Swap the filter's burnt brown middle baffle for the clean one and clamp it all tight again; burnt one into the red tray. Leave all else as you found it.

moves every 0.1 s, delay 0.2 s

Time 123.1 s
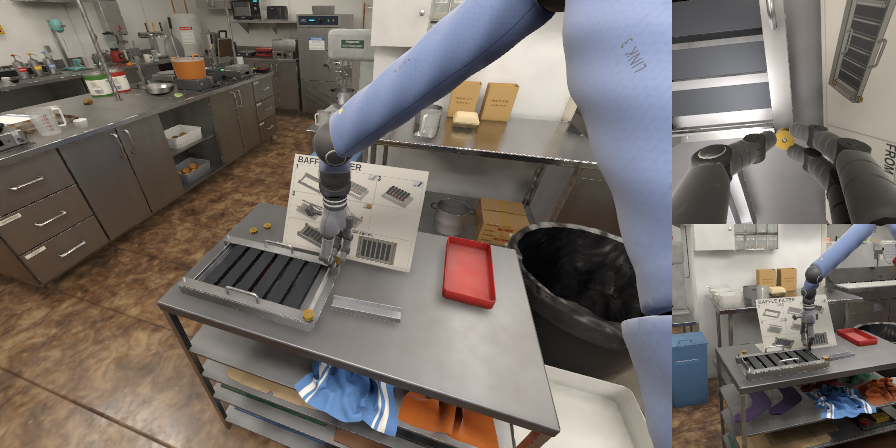C535 R499642413501600500529500596014t500479676i515516677m485515677e568482364 E491535

hold
R501498500501503500500t500511496m500494498
R501498500501509500500t500505498i500499499m500498499e512513507
R500498500500527500500t500499500i500501500m500501500e534536517
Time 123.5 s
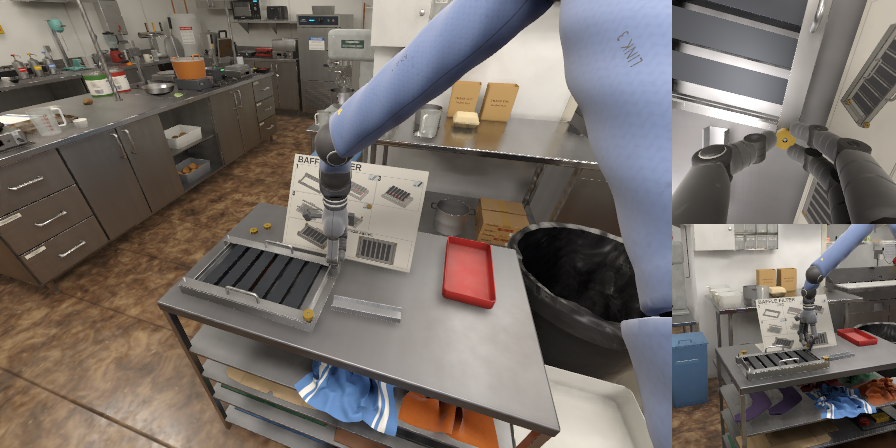C535 R499642413500600500515500599014t500479676i515517677m485515677e567481364 E491535

R500499500500544500500t500498500i500502500m500502500e552560524
R501499500500552499500t500497500i500503500m500502500e545561522
R500499499500554499500t500497500i500504500m500504500
R497499499500553499500t500496499i500506500m500508500
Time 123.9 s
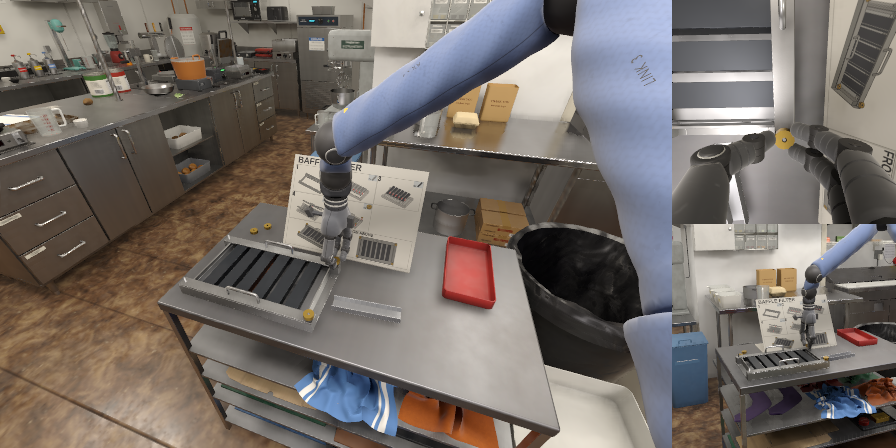C535 R499642413500600500556500583018t500476677i515518677m485517678e584499371 E491535

R497499498500551499500i500505501
R498499499500551499500i500504501e507517505
R500499499500550500500t500501500
R500499499500550500500m500501500
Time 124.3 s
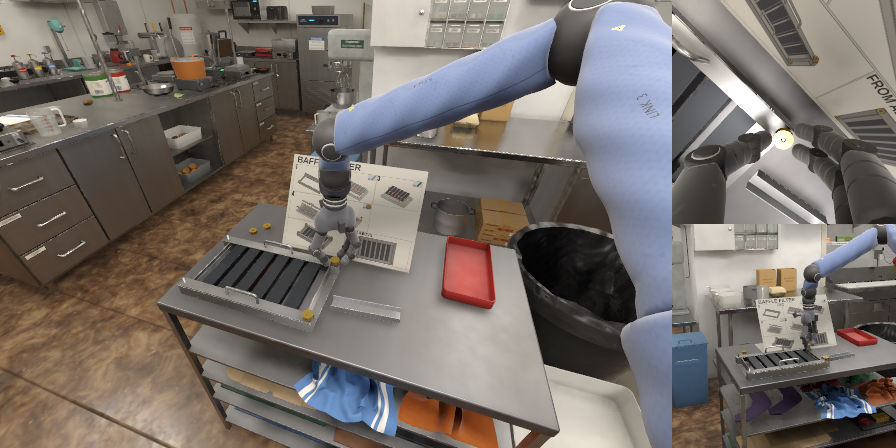C535 R499642413500600500598500521029t500472676i515524677m485524678e589508373 E491535

R499499498500550500500e506517504
R498499499500549499500
R499499498500547499500
R499499498500546500500e501508502
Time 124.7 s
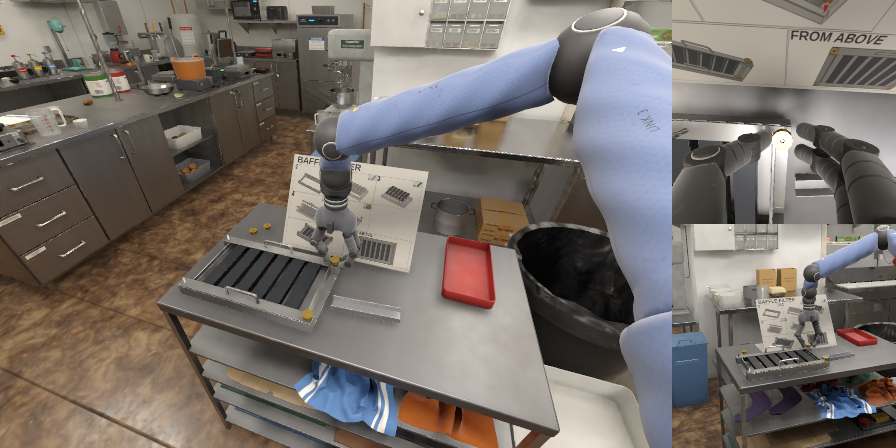C535 R499642413500600500587500451029t500473676i515525678m485525678e592514374 E491535

R500499499500547500500
R499498499500549500500e502509502
R499499499500550499500
R499499499500550499500
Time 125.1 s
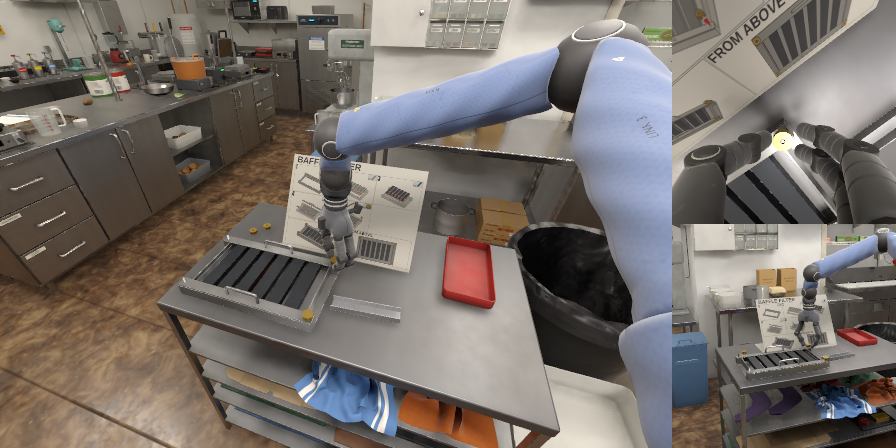C535 R499642413499600500537500407029t500473676i515525678m485525678e594518375 E491535

R499499499500550500500e504516503
R500499499500551500500
R499498499500550500500e504513502
R499499498500551500500
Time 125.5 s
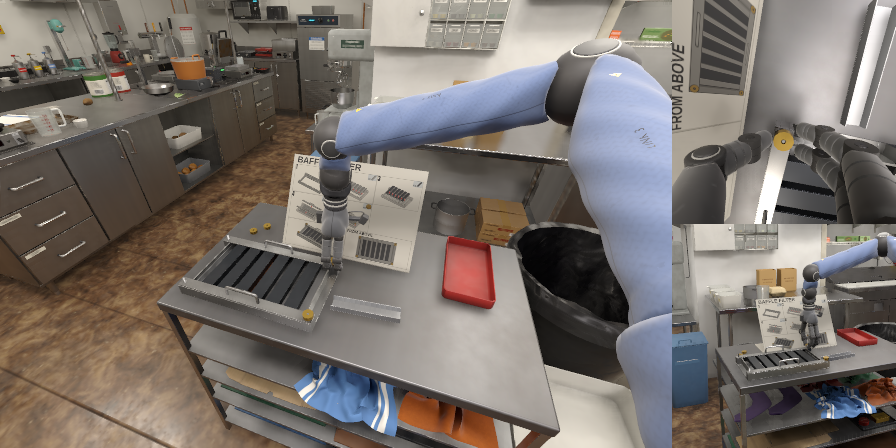C535 R499642413500600500474500403029t500473676i515525678m485525678e595522376 E491535

R499499498499550500500e503513502
R499499499499550500500
R499498499500550499500
R499499499500551499500e502512502
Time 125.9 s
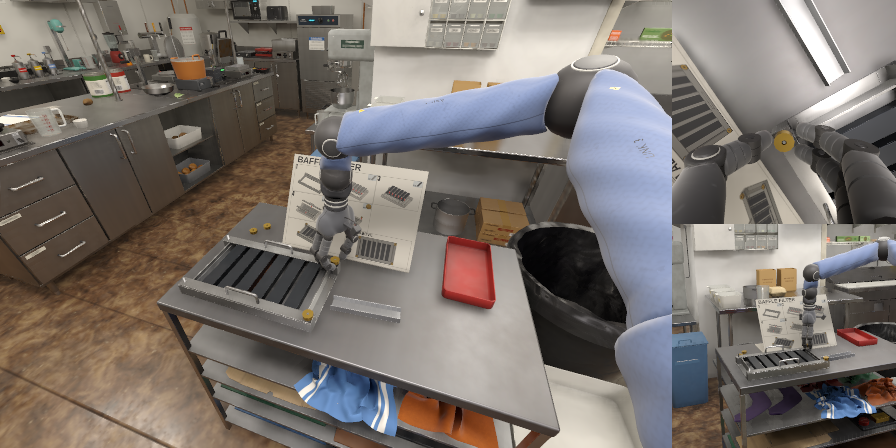C535 R499642413499600500416499446029t500473676i515525678m485525678e597527376 E491535

R499499499500550499500
R499499499500551500500
R499499498500550500500e501513502
R499498499500549500500e500500500
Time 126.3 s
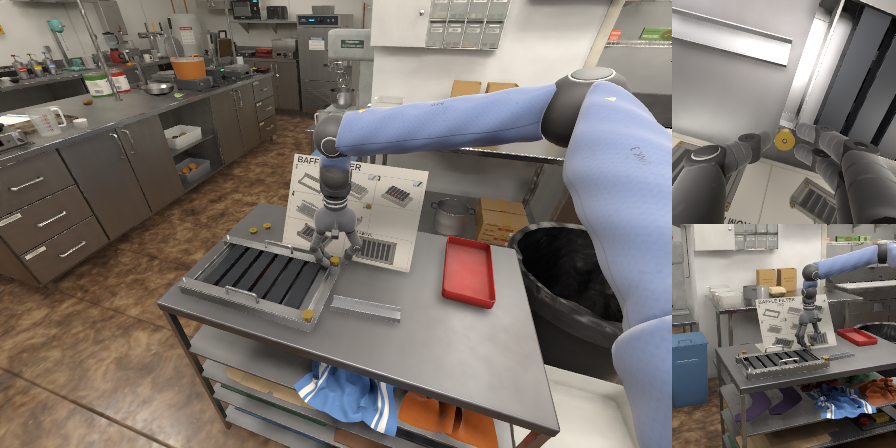C535 R499642413500600500403500525029t500473676i515525678m485525678e598533377 E491535

R499498499500548500500e495493500
R499499499500547499500e498497500
R499498499500547500500
R499499498500548500500e503511501
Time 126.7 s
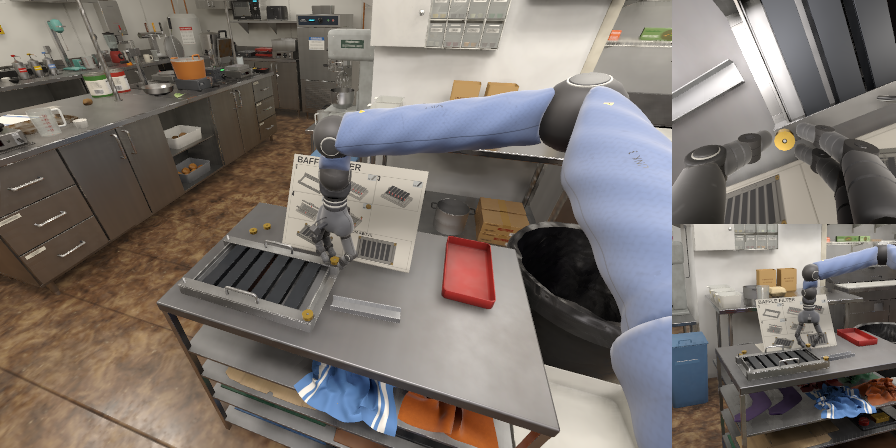C535 R499642413500600500443500582029t500473676i515525678m485525678e597531377 E491535

R500499499500535500500
R499499499500516500500
hold
hold
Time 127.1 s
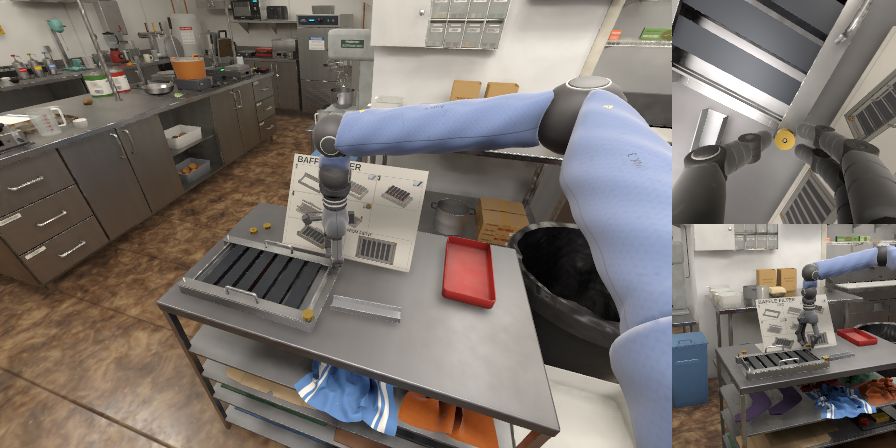C535 R499641413500600500494500600029t500473676i515525678m485525678e598534377 E491535

R499498499t500501500i500499500m500499500e498496500
R499498500500499500500t500504500i500496500m500496500e496493500
Re497494500
R499499499500498500500t500504500i500496500m500496500
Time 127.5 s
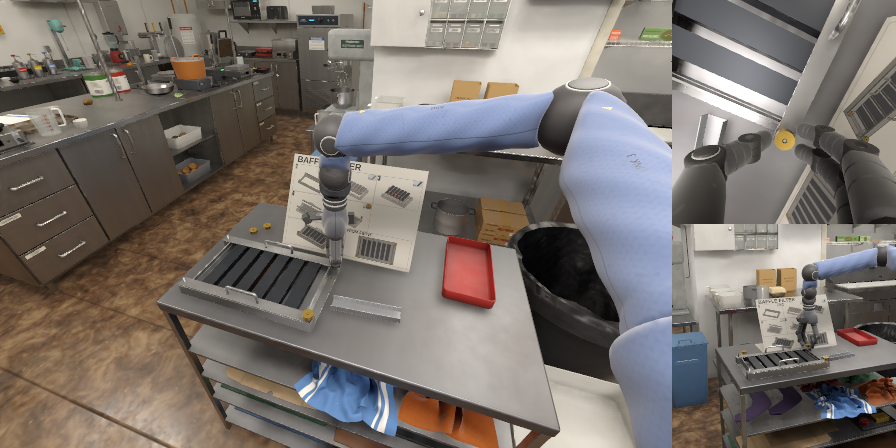C535 R499642413500600500497500600028t500474676i515525678m485525678e598532377 E491535

Rt500499500i500496500m500496500
R500499499500497500500i500496500m500496500
R500498499500495500500i500496500m500496500
R499498499500491500500i500496500m500496500
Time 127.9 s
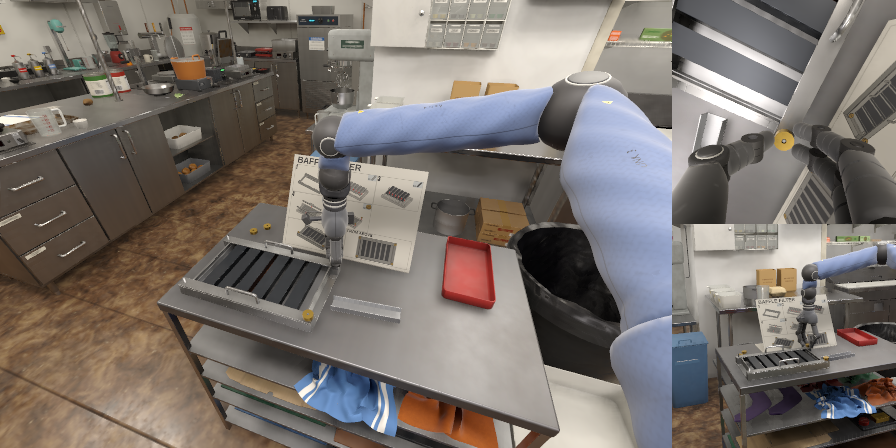C535 R499642413500600500495500600021t500476677i515520678m485520678e598532377 E491535

R499499498500479500500i500496500m500496500
R499499498500466500500i500495500m500496500
R499498499501456500500i500501500m500501500e497491499
R498498499501451500500t500503499i500497499m500499499
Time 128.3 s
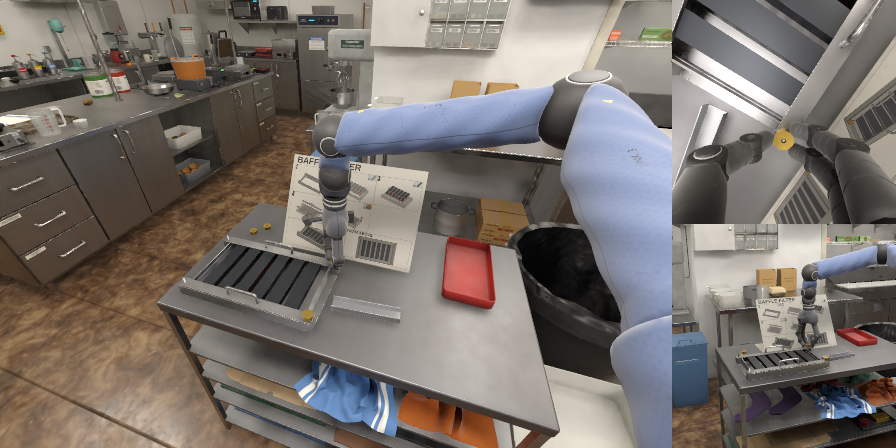C535 R499642413500600500472500596018t500475676i515516678m485515678e597531377 E491535

R499498498500449500500t500508498i500494498m500496498e495489499
R498499498500449500500t500512496i500490496m500492497
R499498498500449500500e498489498
R499498498500449501500m500491497
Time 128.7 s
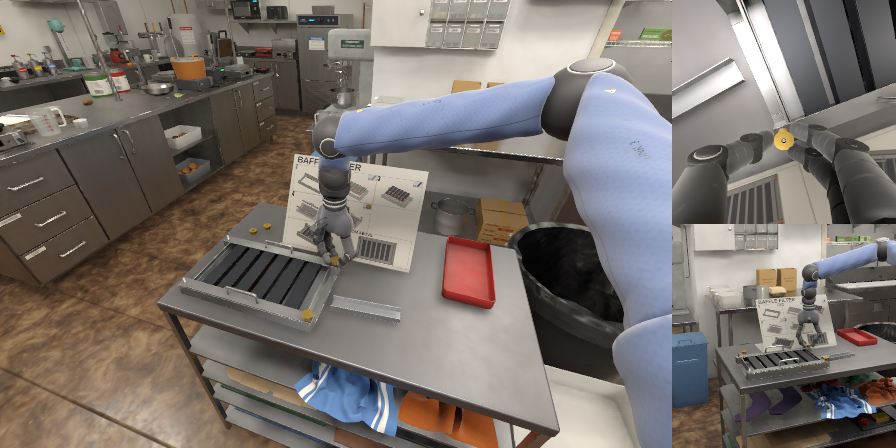C535 R499642413500600500417500555016t500477676i515516678m485515677e596525376 E491535

R499498499500449500500e497488498
R499498499500449500500
R499498498500449500500
R499498498500449500500e495489498
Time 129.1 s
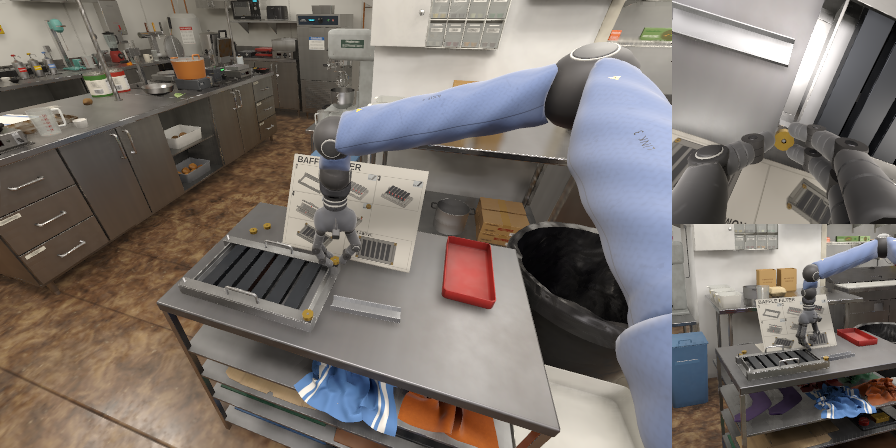C535 R499642413500600500401500484015t500477676i515515678m485514677e594520376 E491535

R499498499500450500500
R499498499501450500500e494487498
R499498499500449501500
R499498499500448501500e493486497
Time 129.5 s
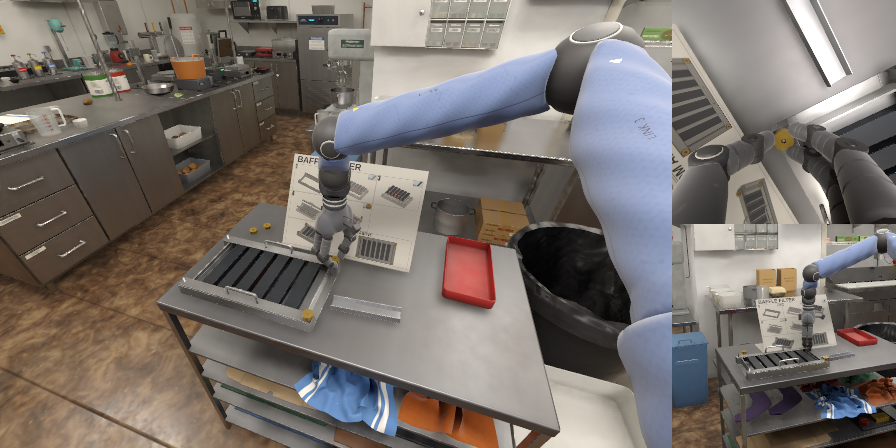C535 R499642413500600500437500423014t500477676i515515678m485514677e592514375 E491535

R499498499500448500500
R499497499501450500500
R499498499500449500500e493486497
R499498499500449501500
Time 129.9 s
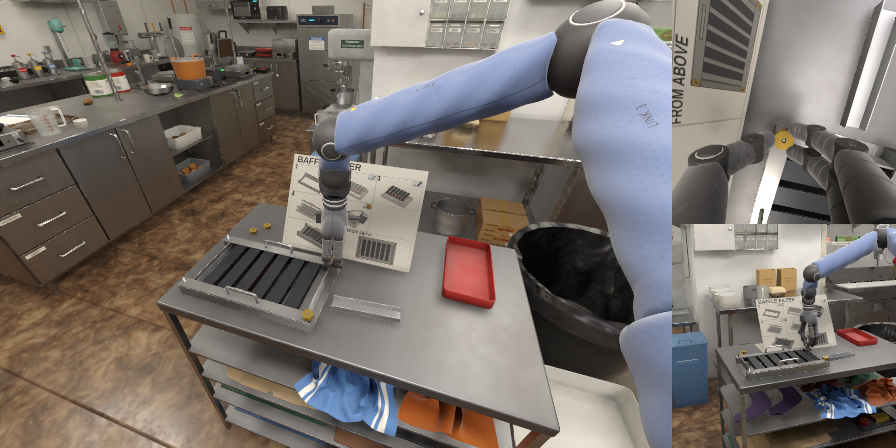C535 R499642413500600500507500400014t500477676i515515678m485514677e589508373 E491535

R499497499500449500500
R499498499501449500500e489485496
R499498499501449501500
R499497499500450501500
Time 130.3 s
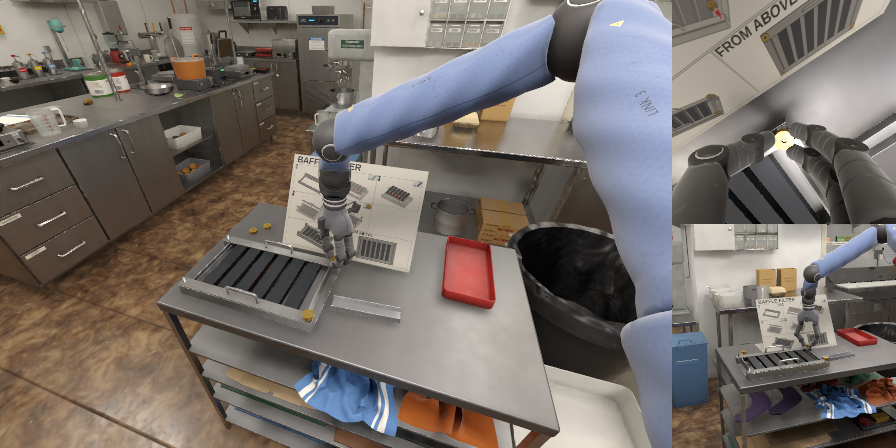C535 R499642413500600499572499431014t500478676i515515678m485514677e584501372 E491535

R500498499500449500500e487485496
R500498499500448500500
R499497499500448500500
R499497499500447501500e486485495
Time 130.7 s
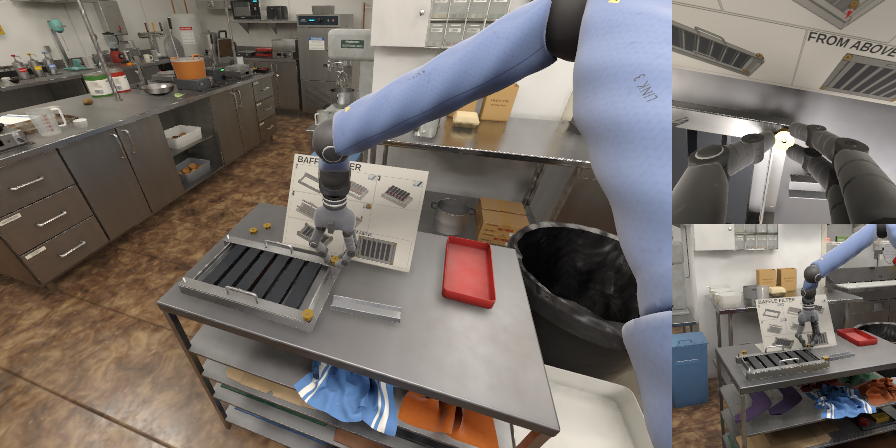C535 R499642413500600499600500497014t500478676i515515678m485514677e579494369 E491535

R499497499500446501500
R500497499501447501500
R500498499501447500500
R500497499500447500500e481485493
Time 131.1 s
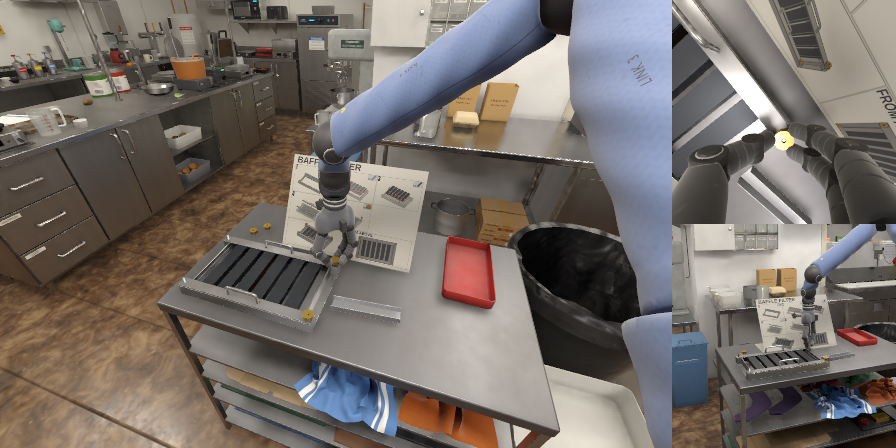C535 R499642413500600499574500567014t500478676i515515678m485514677e573487367 E491535

R499497499500458500500
R499497499500478500500
hold
Rt500508497i500493498m500494497
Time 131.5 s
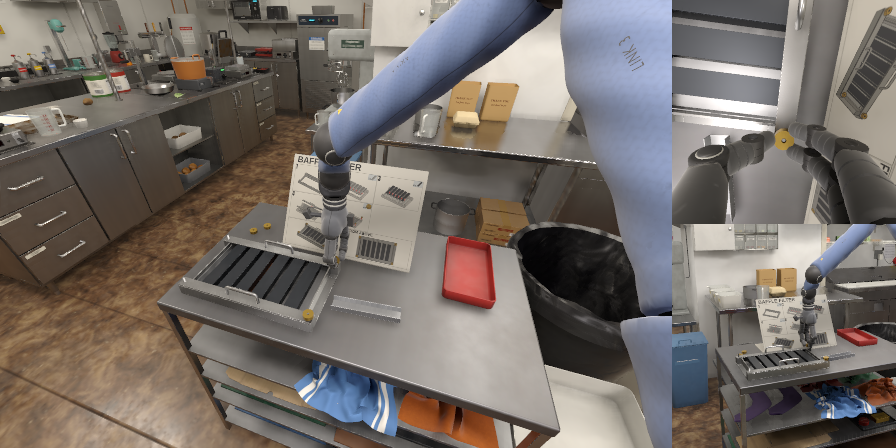C535 R499642413501600500517500598014t500477676i515515678m485514677e568482364 E491535

Rt500506498i500495499m500495498
hold
Rt500507498
R499497499
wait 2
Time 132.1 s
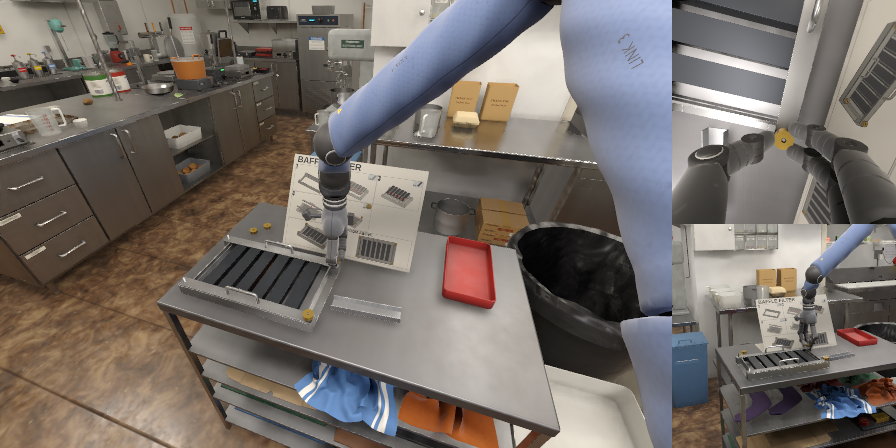C535 R499642413501600500516500599015t500477676i515515678m485514677e568482364 E491535

R499497499500503500500t500504499i500497499m500497499
R499497499500509500500t500500499i500501500m500499500e510510506
R499497499500525500500t500498500i500502500m500502500
R500498499500543500500t500497500i500503500m500502500
R500499498500552500500t500496500i500504500m500504499
